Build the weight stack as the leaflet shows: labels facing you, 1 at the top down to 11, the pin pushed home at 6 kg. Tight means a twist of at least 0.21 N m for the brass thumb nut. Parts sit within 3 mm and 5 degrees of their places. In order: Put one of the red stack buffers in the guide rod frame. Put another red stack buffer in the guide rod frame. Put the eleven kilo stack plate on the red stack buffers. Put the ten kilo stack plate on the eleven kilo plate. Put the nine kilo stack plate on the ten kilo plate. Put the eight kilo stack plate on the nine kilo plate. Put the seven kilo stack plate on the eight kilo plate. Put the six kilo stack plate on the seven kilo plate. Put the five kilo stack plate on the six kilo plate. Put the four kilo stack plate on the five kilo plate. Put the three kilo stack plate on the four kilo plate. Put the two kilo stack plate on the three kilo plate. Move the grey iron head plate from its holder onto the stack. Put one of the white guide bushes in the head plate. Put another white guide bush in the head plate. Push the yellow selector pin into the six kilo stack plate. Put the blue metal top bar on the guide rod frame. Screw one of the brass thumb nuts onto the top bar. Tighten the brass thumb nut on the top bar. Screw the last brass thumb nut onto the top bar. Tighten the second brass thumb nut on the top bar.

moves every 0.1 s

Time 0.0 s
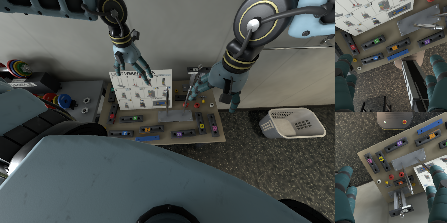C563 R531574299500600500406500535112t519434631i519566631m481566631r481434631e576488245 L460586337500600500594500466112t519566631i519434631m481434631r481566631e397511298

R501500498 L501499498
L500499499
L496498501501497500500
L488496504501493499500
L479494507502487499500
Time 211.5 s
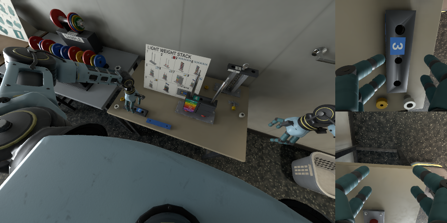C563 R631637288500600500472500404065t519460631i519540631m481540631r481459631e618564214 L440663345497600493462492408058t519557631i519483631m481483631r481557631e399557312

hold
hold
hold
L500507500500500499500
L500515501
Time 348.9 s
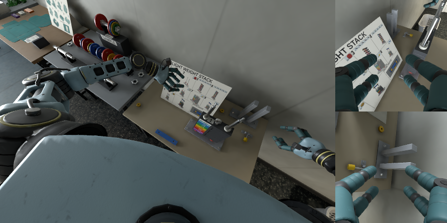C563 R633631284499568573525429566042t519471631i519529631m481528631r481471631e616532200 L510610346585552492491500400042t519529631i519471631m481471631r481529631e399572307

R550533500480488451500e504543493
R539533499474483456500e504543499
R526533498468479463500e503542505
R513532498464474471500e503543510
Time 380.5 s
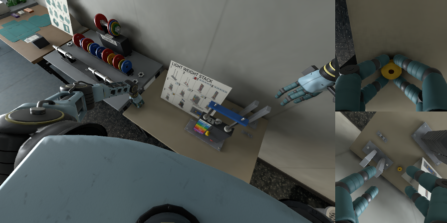C563 R620597313500600500402500482044t518470631i519530631m481530631r481470631e616555238 L437690360499600500583501444003t519510629i519490629m481490629r481511630e412586307

Lt500494497i500511495m500512495r500488494
Lt499494498i500511495m500511495r500487494
Lm500512495
Lt499493497i500513494m500513494r500485493
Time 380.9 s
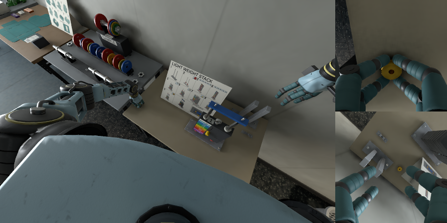C563 R620597313500600500402500482044t518470631i519530631m481530631r481470631e617555238 L437690360499600500583501444003t519510629i519490629m481490629r481511630e412586307

hold
L499497499r500486493e501497503
L499489499i500512494m500512494e494492503
L500479499e488487503
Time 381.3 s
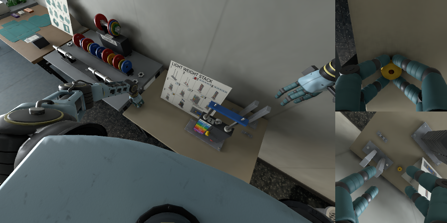C563 R620597313500600500402500482044t518470631i519530631m481530631r481470631e616555238 L437689360499600500583501444002t519509629i519491629m481490629r481510629e412585307

L503471499
L508465500
L518458501i500514493m500514494r500485493
L528451501
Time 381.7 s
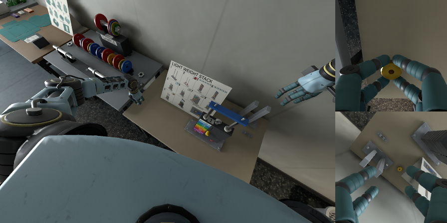C563 R620597313500600500402500482044t518470631i519530631m481530631r481470631e617555238 L441677361499600501583501444002t519509629i519491629m481490629r481510629e406579308

L538446500
L543444498
L547444496
L548445494e509486513
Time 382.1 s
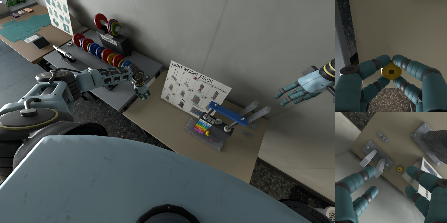C563 R620597313500600500402500482044t518470631i519530631m481530631r481470631e616555238 L455659360499600501583501444002t519509629i519491629m481490629r481510629e404574310

L549445492
L550447489
L551448487
L550449486
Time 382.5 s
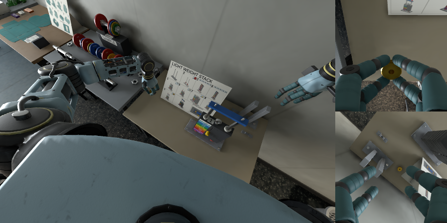C563 R620597313500600500402500482044t518470631i519530631m481530631r481470631e616555238 L471642357499600501583501444002t519509629i519491629m481491629r481510629e408570314

L551450484
L551451482
L551452479e532490517
Re500497502 L551453477499501499500
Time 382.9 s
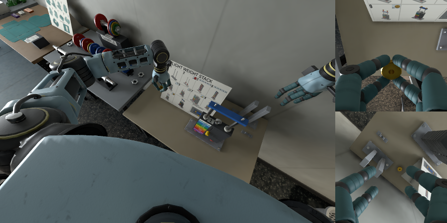C563 R620597313500600500402500482044t518470631i519530631m481530631r481470631e616555238 L488625351499600500583501444002t519509629i519491629m481491629r481510629e417568319

L551454476
L552455474
L552457471500500500500
L552458469
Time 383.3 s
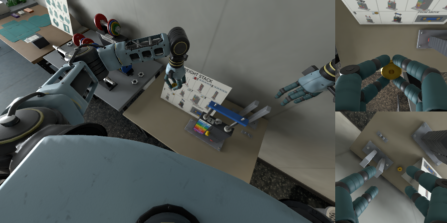C563 R620597313500600500402500482044t518470631i519530631m481530631r481470631e616554237 L506611343500600500582500443002t519509629i519491629m481491629r481510629e430564324

L551460467
L551462465
L551464463e551485500
L550466461e551477498
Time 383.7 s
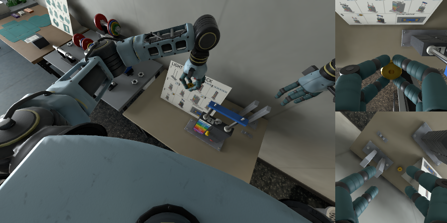C563 R619597313500600500402500482044t518470631i519530631m481530631r481470631e616554237 L523598332499600500583501444002t519509629i519491629m481491629r481510629e446560325

L550468459e550472495
L549471457e549473491
L547477456
L542482458
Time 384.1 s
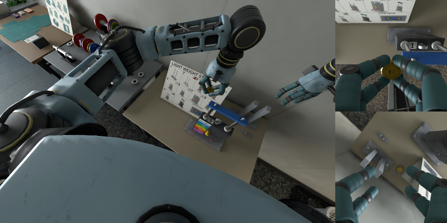C563 R619597313500600500402500482044t518470631i519530631m481530631r481470631e616554238 L539589318499600500582501443002t519509629i519491629m481491629r481510629e463551323

L531493466
L519501477
L508504488
hold
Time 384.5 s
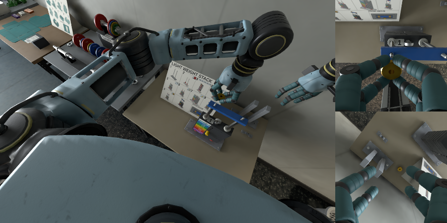C563 R619597313500600500402500482044t518470631i519530631m481530631r481470631e616554238 L546589311499600500583501443002t519509629i519491629m481491629r481510629e472550319

L499501498
L499500499500500499500
hold
hold
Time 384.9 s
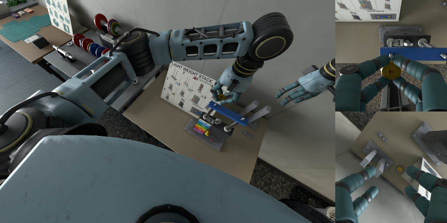C563 R619597313500600500402500482044t518470631i519530631m481530631r481470631e616554238 L547589310500600500583500444002t519509629i519491629m481491629r481510629e472550319

L498510499
L498521499
L498526500
L499522500
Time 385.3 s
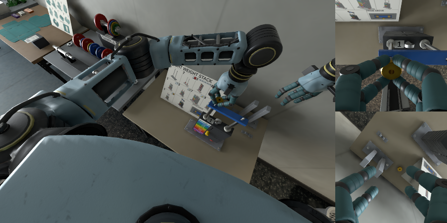C563 R619597313500600500402500482044t518470631i519530631m481530631r481470631e616554238 L547596311500600500583500444002t519509629i519491629m481491629r481510629e472553319

L498514499
hold
L498502499
hold
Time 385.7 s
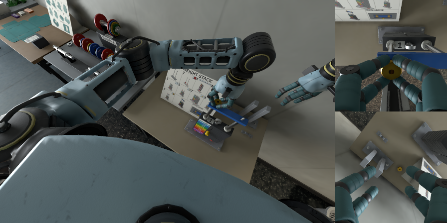C563 R619597313500600500402500482044t518470631i519530631m481530631r481470631e616554238 L547598310500600500583500443002t519509629i519491629m481491629r481510629e471555319

hold
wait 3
L497498499
hold
hold
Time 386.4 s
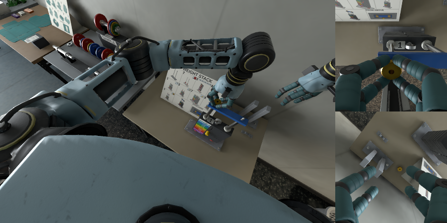C563 R619597313500600500402500482044t518470631i519530631m481530631r481470631e616554238 L546598311500600500583500444002t519509629i519491629m481491629r481510629e471555319

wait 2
L498501500
L499503500
L499505500
L499505499
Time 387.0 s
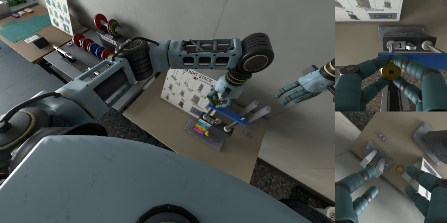C563 R619597313500600500402500482044t518470631i519530631m481530631r481470631e616554238 L546599311500600500583500444002t519509629i519491629m481491629r481510629e471555319

L498504499
hold
hold
hold
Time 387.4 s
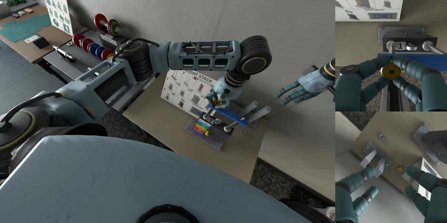C563 R619597313500600500402500482044t518470631i519530631m481530631r481470631e616554238 L546600311500600500583500444002t519509629i519491629m481491629r481510629e471556319

L499501499500505500500
L499503499500513500500
L498504499500531500500
L498502499500550499500e500495501
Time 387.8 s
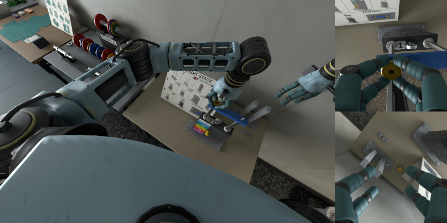C563 R619597313500600500402500482044t518470631i519530631m481530631r481470631e616554238 L547601311500600500574500433002t519509629i519491629m481491629r481510629e471556319

L498501499500563499500
L498501499500569500500
L498501499500571500500
L498501499500571500500
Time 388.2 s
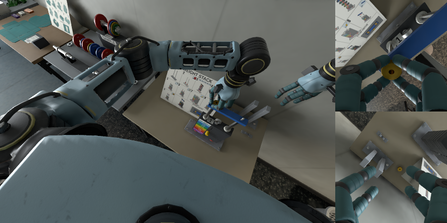C563 R619597313500600500402500482044t518470631i519530631m481530631r481470631e616554238 L547601311500600500510500401002t519509629i519491629m481491629r481510629e470555319

L498501499499571500500e501495500
L498501499499571500500
L498501499500571500500
L497501499500571500500
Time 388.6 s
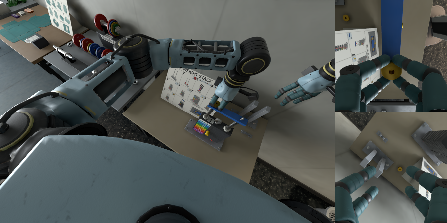C563 R619597313500600500402500482044t518470631i519530631m481530631r481470631e616554238 L547601311500600499436499423002t519509629i519491629m481491629r481510629e471553320

L497501499500571500500
L497501499500572500500e501497500
L497501499500572500500
L497501499500571500500
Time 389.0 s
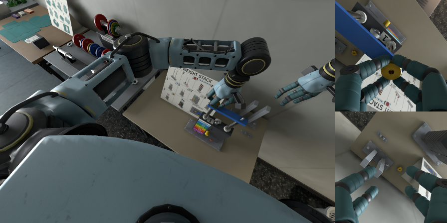C563 R619597313500600500402500482044t518470631i519530631m481530631r481470631e616554238 L546601311499600500400499494002t519509629i519491629m481491629r481510629e470552320

L497501500500571500500
L497501500500571500500e501496500
L497501500500571501500
L497501500500571501500
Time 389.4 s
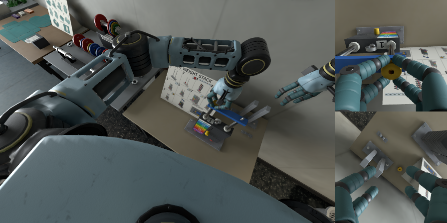C563 R619597313500600500402500482044t518470631i519530631m481530631r481470631e616554238 L547601311500600500426500567002t519509629i519491629m481491629r481510629e470551320

L497501500500571501500
L497501500500572500500
L497501500500572500500e501497500
L497501500500571500500
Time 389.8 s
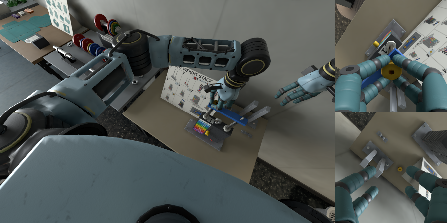C563 R619597313500600500402500482044t518470631i519530631m481530631r481470631e616554238 L546601311500600501498499600002t519509629i519491629m481491629r481510629e470551320

L498501500500571500500
L498501500500571500500
L498501500500571500500e500496500
L498501500500571500500
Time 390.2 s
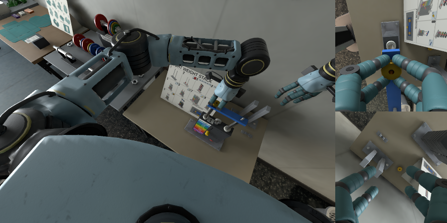C563 R619597313500600500402500482044t518470631i519530631m481530631r481470631e616554238 L547601311500600500570500571002t519509629i519491629m481491629r481510629e470550320

L498501500500571500500
L498500500500568500500
L498500500500549500500
L498500500501528500500
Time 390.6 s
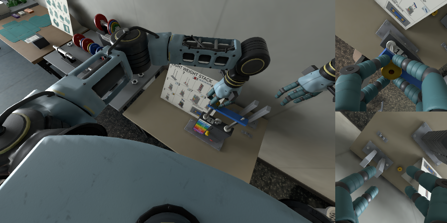C563 R619597313500600500402500482044t518470631i519530631m481530631r481470631e616554238 L547601311500600500600500504002t519509629i519491629m481491629r481510629e470549320

hold
hold
hold
hold
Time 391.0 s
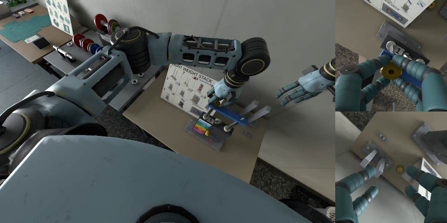C563 R619597313500600500402500482044t518470631i519530631m481530631r481470631e616554238 L547601311500600500600500495002t519509629i519491629m481491629r481510629e470549320

L498501500500495500500t499495498i500511495m500510495r500488494
L498501500500487500500t499502500i500502498m500501498r500497498
L498501500500468500500t499509502i500492501m500491501r500507501
L498501499500449500500t500511502i500488502m500488502r500510502e502501499
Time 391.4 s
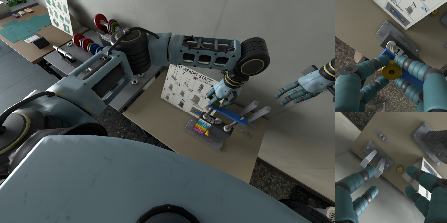C563 R619597313500600500402500482044t518470631i519530631m481530631r481470631e616554238 L546601311500600500599500515010t519514630i519488629m481487629r481513629e470549320

L498500500500436500500t500511502i500487502m500488502r500511502
L498500500500430500500t500506501i500490502m500492502r500510502
L499499499500429500500t500502501i500496501m500497501r500504501e502500499
L499499498501428500500t500499500i500500501r500501500
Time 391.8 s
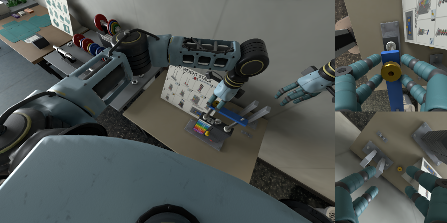C563 R619597313500600500402500482044t518470631i519530631m481530631r481470631e616554237 L546602311500600500559500581028t519522631i519477631m481478631r481523632e470550320

L499499498501428500500t500499500i500501500m500501500r500499500
L498500499500428500500
L498500499500428500500e502502499
L498500500500428500500
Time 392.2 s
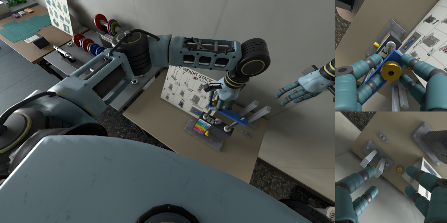C563 R619597313500600500402500482044t518470631i519530631m481530631r481470631e616554238 L546602311499600500481499598026t519521631i519479631m481479631r481522631e470550320

L499499500500428500500
L499499499500428500500
L499499499500428500500e501503499
L498499499500427500500
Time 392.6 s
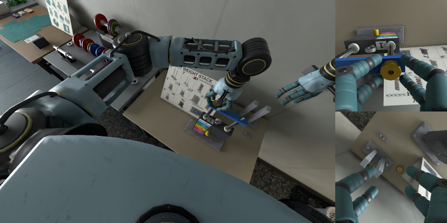C563 R619597313500600500402500482044t518470631i519530631m481530631r481470631e616554238 L547601311499600500415499553026t519521631i519479631m481479631r481522631e471551320

L498500500500427500500
L498500500500428500500e499501500
L498500500500428500500
L498499499501428500500
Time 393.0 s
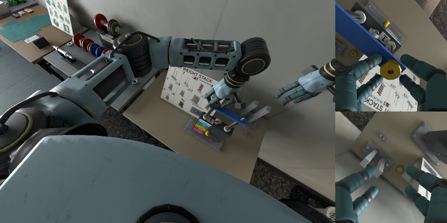C563 R619597313500600500402500482044t518470631i519530631m481530631r481470631e616554238 L546602311499600499404499474026t519521631i519479631m481479631r481522631e471552320

L498499499501428500500
L499499499501428500500
L499499499500428500500e500505499
L498500499500428500500
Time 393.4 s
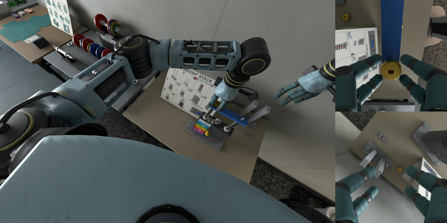C563 R619597313500600500402500482044t518470631i519530631m481530631r481470631e616554238 L547602311499600499454499411026t519521631i519479631m481479631r481522631e471554319

L498500499500428500500
L498500499501428500500e499502500
L499499499501428499500
L498499499501428500500
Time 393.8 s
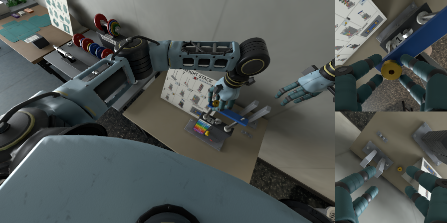C563 R619597313500600500402500482044t518470631i519530631m481530631r481470631e616554238 L547602311500600500533500406026t519521631i519479631m481479631r481522631e471554319

L499499499500428500500
L498500499500432500500
L498500499500451500500
L498499499500473500500
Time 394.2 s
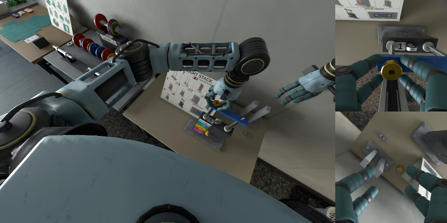C563 R619596313500600500402500482044t518470631i519530631m481530631r481470631e616554238 L546601311500600499586500449026t519521631i519479631m481479631r481522631e471557319

hold
hold
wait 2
Lt500495500i500505500m500505500r500494500
L499499500501502500500
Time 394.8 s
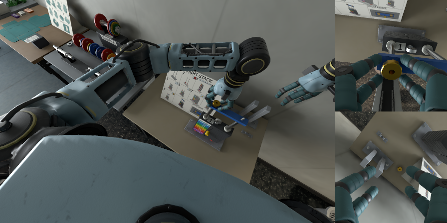C563 R619597313500600500402500482044t518470631i519530631m481530631r481470631e616554238 L546601311500600499588500453025t519520631i519479631m481479631r481521631e471557319

L499499500501504500500t500495500i500505500m500505500r500494500
L498499499500506500500t500495500i500505500m500505500r500494500
L498499499500508499500t500497499i500504499m500505499r500495498
L498499499500514499500t500487495i500519492m500519492r500481491e500495501
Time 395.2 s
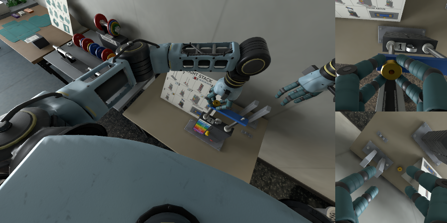C563 R619597313500600500402500482044t518470631i519530631m481530631r481470631e616554238 L546601311500600500585500448013t519515631i519485631m481486631r481514631e471557319

L498499499500531500500t500485493i500522489m500522489r500477488
L498499500500549500500t500489496i500515493m500515493r500484493
L498498500500563500500t499492496i500514493m500514493r500484492
L498498499500569500500m500513494r500484493
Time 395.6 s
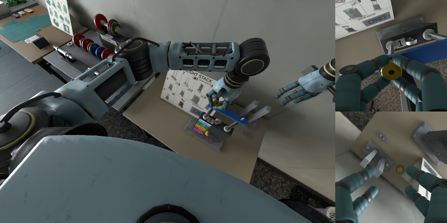C563 R619597313500600500402500482044t518470631i519530631m481530631r481470631e616554238 L546602311500600500554500416003t519509629i519490629m481491629r481510630e470555319

L498498499500570500500t499492496i500515493m500514493r500483492
L498498499500571500500t499491496i500516492m500515492r500482491e502494500
L498498499499571500500
L498498499499571500500
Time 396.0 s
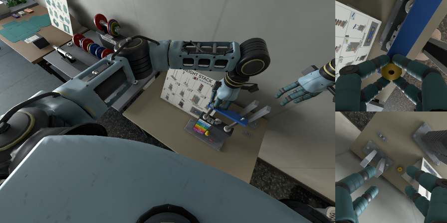C563 R619597313500600500402500482044t518470631i519530631m481530631r481470631e616554237 L546602311500600500476499403003t519509629i519490629m481492629r481510630e470554319

L498498499499570500500t499492497i500515493m500514493r500484492e500494500
L498498499500570499500
L498498499500571499500t499493497i500514494m500513494
L498498499500571500500m500512494r500485493
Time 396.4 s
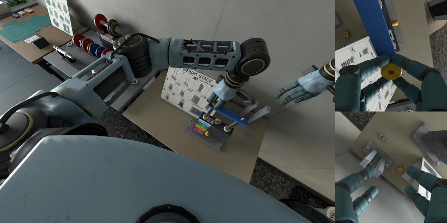C563 R619597313500600500402500482044t518470631i519530631m481530631r481470631e616554237 L546602311500600499414499449003t519509629i519490629m481491629r481510629e470553320

L498498499500571500500t499494497i500513494m500511495r500486494
L498498499500571500500i500512494r500487494e501493500
L498498499500571500500t499495498i500512495m500510496r500488495
L497498499500571500500i500511495
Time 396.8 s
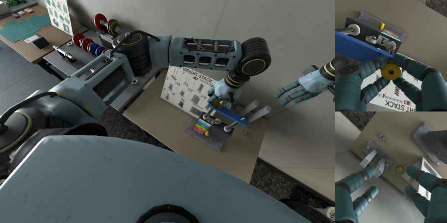C563 R619596313500600500402500482044t518470631i519530631m481530631r481470631e616554237 L547601311499600500404499528004t519509629i519489630m481491629r481510630e470551320

L497498499500570500500
L497498499500570500500t499495498m500510495r500489495
L497498499500571500500t499496498i500510496m500509496
L497498499500571500500i500509496m500508496r500490495e503497499
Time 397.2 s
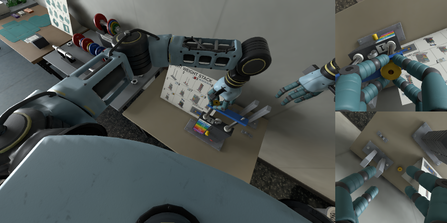C563 R619596313500600500402500482044t518470631i519530631m481530631r481470631e616554238 L546601311499600500453500588004t519509629i519489630m481491629r481510630e470550320

L497498499500571500500
L497498499500571500500t499496498r500491496
L497498499500571500500i500510496m500509496r500490495
L497498499500571500500t500495498i500511495m500510495r500488495e501495500
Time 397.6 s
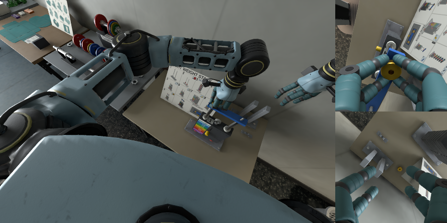C563 R619597313500600500402500482044t518470631i519530631m481530631r481470631e616554238 L546602311500600500532500595004t519510629i519489630m481490629r481510630e470551320

L497498500500570500500m500511495r500488494
L497498500500570500500i500511495
L497498500500571500500r500487494
L498498500500567499500
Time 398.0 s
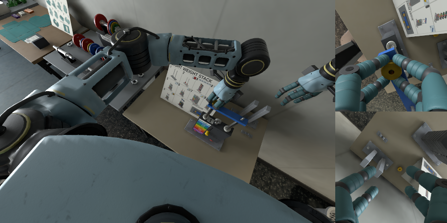C563 R619597313500600500402500482044t518470631i519530631m481530631r481470631e616554238 L546602311500600500590500543004t520510629i519490630m481491629r481510630e470549320

L498498500500549499500
hold
hold
hold
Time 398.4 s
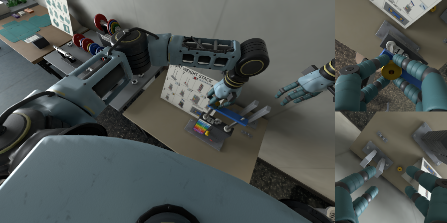C563 R619597313500600500402500482044t518470631i519530631m481530631r481470631e616554238 L546602311500600500600500502004t520510629i519490630m481491629r481510630e470550320

Lt499495498m500509496r500488495
hold
L498498500500497500500t499496498i500509496m500507496r500490495
L498498500500492500500t499502500i500501499m500500499r500498498
L498498500500479500500t499509502i500492501m500491502r500507501e503497499
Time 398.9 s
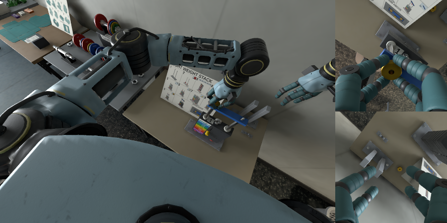C563 R619597313500600500402500482044t518470631i519530631m481530631r481470631e616554238 L546602311500600500600500504005t519511629i519490630m481490629r481511630e470550320

L498498500500459500500t499511502i500489501m500489502r500510501
L498498500500442500500t500510502i500489502m500489502r500511502
L498500499500433500500t500505501i500493501r500509501e503500499
L498500499500430500500t500501500i500497500m500497500r500504500
